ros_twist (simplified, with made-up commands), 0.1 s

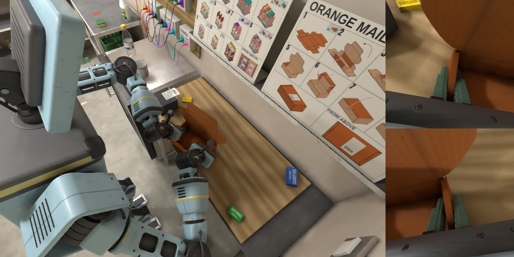R 506 -204 923, 73 11 -67, 16 -99 1, 15. L 474 -12 921, 73 14 -67, 18 -98 -1, 9. Base. Camera 194 -477 1713, 34 45 -83, 79 -61 -1

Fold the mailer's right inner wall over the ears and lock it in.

right_twist: {linear: {x: 0.002, y: 0.079, z: -0.003}, angular: {x: 0.08, y: -0.04, z: -0.64}}
right_gripper: {position: 0.015}
left_twist: {linear: {x: 0.136, y: 0.086, z: 0.004}, angular: {x: -0.02, y: 0.05, z: -0.61}}
left_gripper: {position: 0.007}
cmd_vel: {linear: {x: 0.000, y: 0.000}, angular: {z: 0.00}}
